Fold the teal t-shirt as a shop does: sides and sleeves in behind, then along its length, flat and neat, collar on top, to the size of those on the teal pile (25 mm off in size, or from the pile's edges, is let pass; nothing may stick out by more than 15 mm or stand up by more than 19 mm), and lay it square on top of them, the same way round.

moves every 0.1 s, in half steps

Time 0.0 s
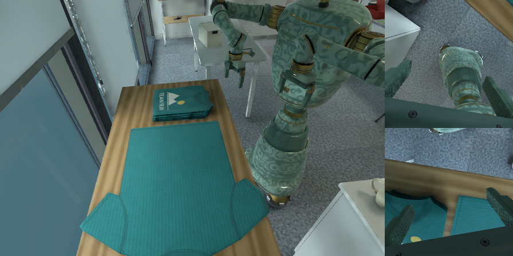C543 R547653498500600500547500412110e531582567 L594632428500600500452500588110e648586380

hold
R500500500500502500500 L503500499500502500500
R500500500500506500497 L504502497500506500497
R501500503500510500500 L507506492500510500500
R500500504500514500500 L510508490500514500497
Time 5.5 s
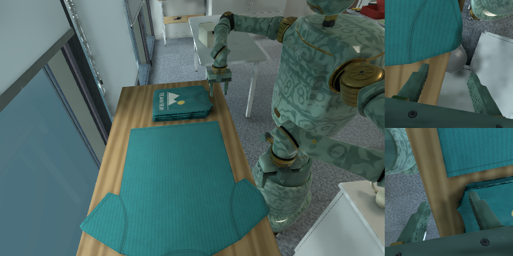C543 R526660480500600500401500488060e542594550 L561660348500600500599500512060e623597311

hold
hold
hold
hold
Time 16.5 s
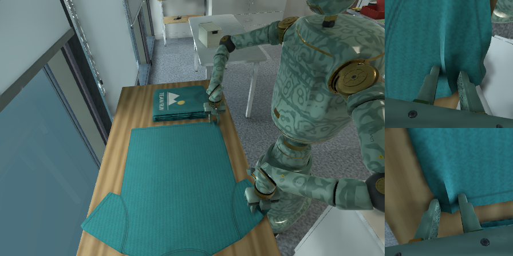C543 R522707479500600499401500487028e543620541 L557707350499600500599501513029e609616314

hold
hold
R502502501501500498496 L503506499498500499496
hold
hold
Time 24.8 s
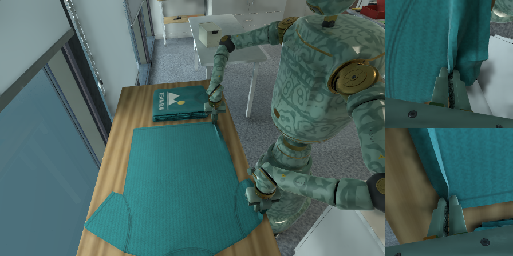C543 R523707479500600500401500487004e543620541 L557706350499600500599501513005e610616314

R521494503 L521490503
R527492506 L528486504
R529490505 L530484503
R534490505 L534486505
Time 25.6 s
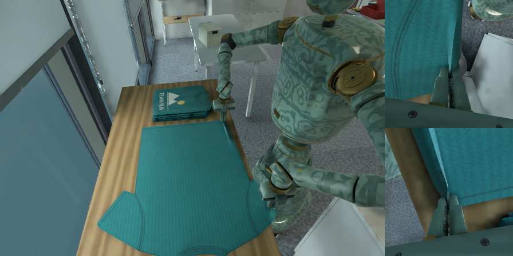C543 R534704481500600500401500487004e545619546 L569702351499600500599501513005e618609311

R536496506 L536492506
R536496506 L537494504
R537496504 L537494504
R537496504 L537496504
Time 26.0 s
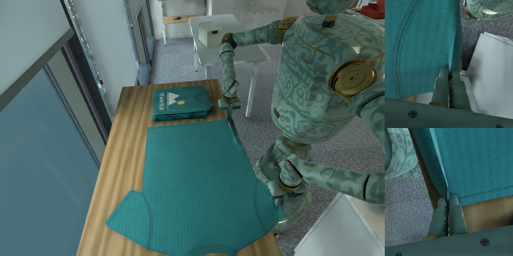C543 R543703482500600500401500487004e546619548 L578700353500600500599500513005e622606310

R537498504 L534496505
R536500506 L534496505
R534500505 L537498504
R534498505 L537500504
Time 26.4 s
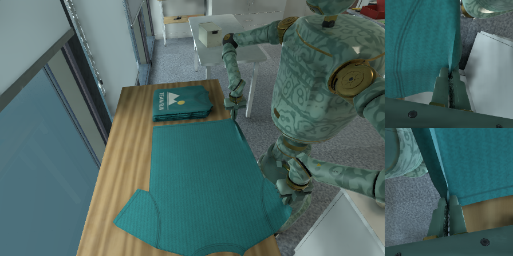C543 R550703483500600500401500487004e548620549 L585699354500600500599500513005e626603310

R532498504 L532500504
R528500504 L528498504
R523500504 L523498504
R517500503 L517500503
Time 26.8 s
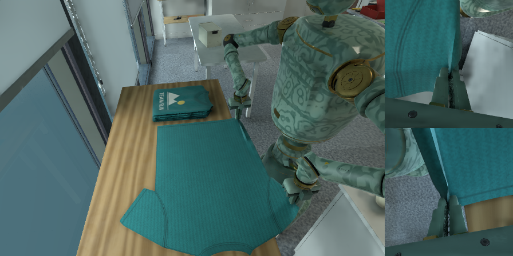C543 R556703484500600500401500487004e549621550 L591699354500600500599500513005e628600310

R511498501 L511500501
hold
R502500501
hold
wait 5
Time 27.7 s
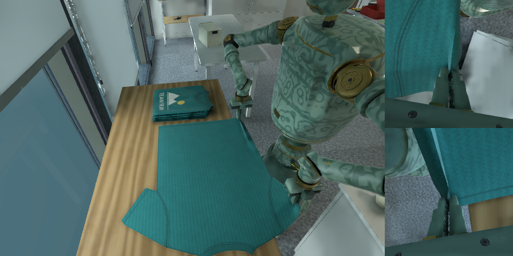C543 R557703484500600500401500487004e549622550 L592700355500600500599500513005e628600310

hold
R500496500 L498492499
R498494499 L494484499
R497490501 L491478500
R497488501 L493474501
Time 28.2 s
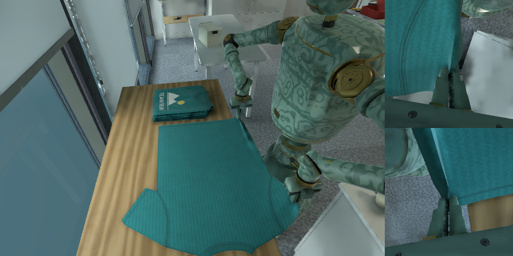C543 R557702484500600500401500487004e549621551 L591697354500600500599500513005e629599310

R496486500 L491470500
R494484499 L488466498
R491480500 L481462496
R489480499 L476458498
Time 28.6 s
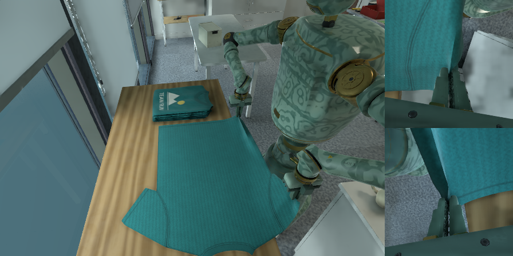C543 R556698484500600500401500487004e548619551 L588690354500600500599500513005e630595310

R488480498 L470460497
R485482498 L468462496
R482482499501500498500 L463464496
R480484498500500496500 L460468494500500496500
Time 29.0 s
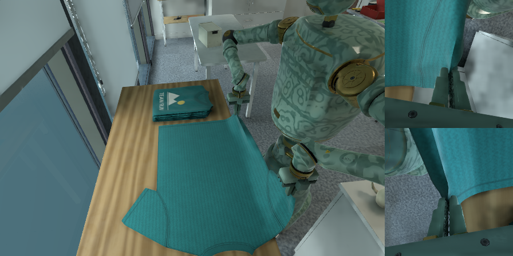C543 R553694483501600500401501487004e547616551 L581681353500600500599500513005e630594310

R479486497499500493500 L456472494500500491500
R479488497500500491500 L455474495501500489500
R477490496501500489500 L453478494501500489500
R477490496502500488500 L451482493501500489500
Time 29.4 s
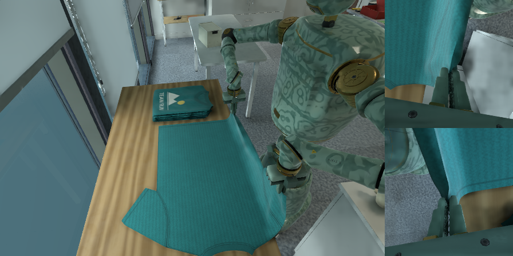C543 R549692483506600500401506487004e546614551 L573676352506600501599494513005e623600310

R476492498502500488500 L449486492501500489500
R476494498501500489500 L448488494501500489500e446522507
R476496498501500489500 L447492493501500489500e441524511
R474498497501500489500 L447496493501500489500e443522512
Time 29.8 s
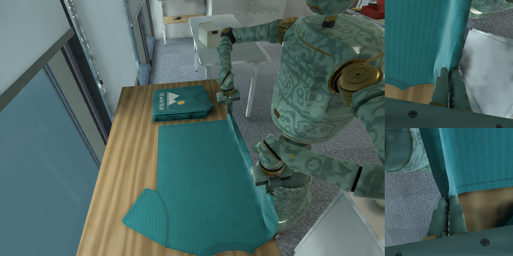C543 R543690482515599502402515487004e544612548 L562673351514599502598485513005e612605311

R474500497501500489500 L448502494501500489500e444524515
R474502497501500489500 L447504493501500489500
R477504496501500489500 L448508494500500488500
R477504496501500489500 L451512493499500490500
